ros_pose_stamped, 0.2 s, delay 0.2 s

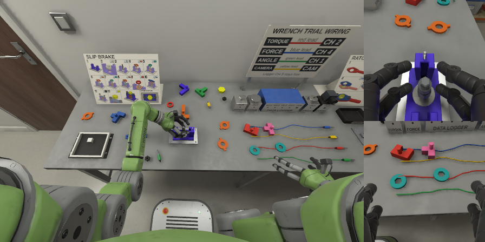R 314 -464 139, 75 0 -67, 0 -100 0, 126, tips 18 -75 146, 18 74 147, -18 74 147, -18 -73 147. L 496 -1 79, 0 -77 -63, -100 -1 1, 34, tips 18 25 147, 18 -26 147, -18 -25 146, -18 25 146. Base. Head 2 57. Camera 102 2 761, 55 2 -84, 4 -100 0
right_pose: {position: {x: 0.3135, y: -0.4635, z: 0.1387}, orientation: {x: 0.913, y: 0.000, z: 0.408, w: 0.001}}
right_gripper: {position: 0.1261}
right_thumb: {thumb_x: 0.0184, thumb_y: -0.0746, thumb_z: 0.1464}
right_index: {index_x: 0.0184, index_y: 0.0737, index_z: 0.1467}
right_middle: {middle_x: -0.0184, middle_y: 0.0737, middle_z: 0.1467}
right_ring: {ring_x: -0.0184, ring_y: -0.0733, ring_z: 0.1467}
left_pose: {position: {x: 0.4961, y: -0.0013, z: 0.0791}, orientation: {x: 0.644, y: -0.635, z: 0.300, w: 0.304}}
left_gripper: {position: 0.0341}
left_thumb: {thumb_x: 0.0184, thumb_y: 0.0246, thumb_z: 0.1466}
left_index: {index_x: 0.0184, index_y: -0.0255, index_z: 0.1465}
left_middle: {middle_x: -0.0184, middle_y: -0.0251, middle_z: 0.1464}
left_ring: {ring_x: -0.0184, ring_y: 0.0250, ring_z: 0.1463}
base: {forward: 0.0000, left: 0.0000, turn_left: 0.000}
head: {pan: 0.035, tilt: 0.991}

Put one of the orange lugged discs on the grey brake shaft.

right_pose: {position: {x: 0.3261, y: -0.4554, z: 0.1352}, orientation: {x: 0.920, y: 0.049, z: 0.388, w: -0.020}}
right_gripper: {position: 0.1067}
right_thumb: {thumb_x: 0.0184, thumb_y: -0.0614, thumb_z: 0.1465}
right_index: {index_x: 0.0184, index_y: 0.0612, index_z: 0.1469}
right_middle: {middle_x: -0.0184, middle_y: 0.0612, middle_z: 0.1469}
right_ring: {ring_x: -0.0184, ring_y: -0.0609, ring_z: 0.1468}
left_pose: {position: {x: 0.4960, y: -0.0003, z: 0.1032}, orientation: {x: 0.649, y: -0.629, z: 0.303, w: 0.302}}
left_gripper: {position: 0.0342}
left_index: {index_x: 0.0184, index_y: -0.0259, index_z: 0.1466}
left_middle: {middle_x: -0.0184, middle_y: -0.0249, middle_z: 0.1463}
left_ring: {ring_x: -0.0184, ring_y: 0.0256, ring_z: 0.1465}
base: {forward: 0.0001, left: 0.0000, turn_left: 0.000}
